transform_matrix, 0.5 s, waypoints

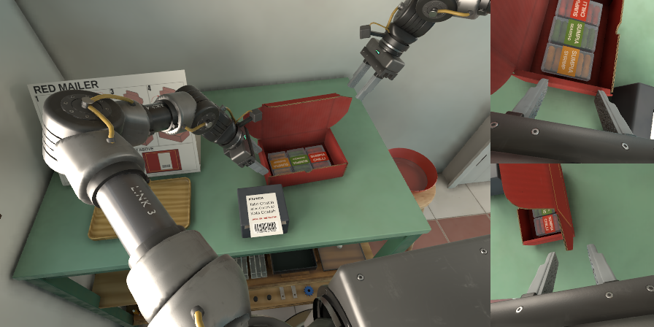R 649 -142 200, -1 45 -89, 100 1 -1, 44. L 563 152 71, 0 -56 -83, -100 0 0, 70. Base. Camera 58 261 706, 62 -8 -78, -18 -98 -4
right matrix: 0.000 1.000 -0.013 0.649 0.892 0.006 0.452 -0.142 0.452 -0.012 -0.892 0.200; gripper: 0.044
left matrix: -0.003 -1.000 -0.002 0.563 -0.830 0.003 -0.558 0.152 0.558 -0.001 -0.830 0.071; gripper: 0.070
base: 0.000 0.000 0.000

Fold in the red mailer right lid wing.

right matrix: -0.016 0.999 0.032 0.642 0.891 0.000 0.454 -0.127 0.454 0.036 -0.890 0.168; gripper: 0.040
left matrix: 0.004 -1.000 -0.001 0.563 -0.838 -0.003 -0.545 0.152 0.545 0.003 -0.838 0.064
base: 0.000 0.000 0.001
